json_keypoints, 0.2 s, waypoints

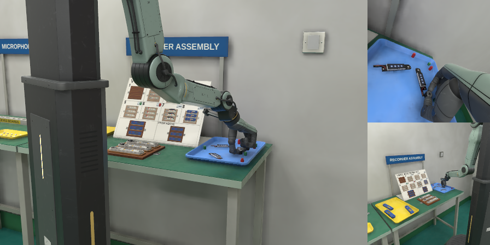R 608 46 5, 5 0 -100, 100 -8 5, 6, tips 22 37 128, 24 72 130, 8 53 84, -13 49 74. Base. Camera -462 -854 399, 64 75 -19, 76 -65 1
{"arm": {"points": [601.8, 46.1, 124.6, 595.1, 47.3, 4.1, 621.3, 45.3, 5.5], "thumb": [22.3, 36.9, 128.1], "index": [24.0, 71.9, 130.2], "middle": [7.9, 52.7, 83.6], "ring": [-13.3, 48.7, 74.3]}, "base": [0.0, 0.0, 0.000]}

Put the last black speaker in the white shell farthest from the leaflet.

{"arm": {"points": [601.9, 46.2, 124.9, 596.6, 47.4, 4.4, 620.1, 45.6, 5.7], "thumb": [22.4, 38.5, 127.5], "index": [24.0, 68.9, 129.1], "middle": [7.9, 52.7, 80.6], "ring": [-13.3, 49.6, 72.2]}}
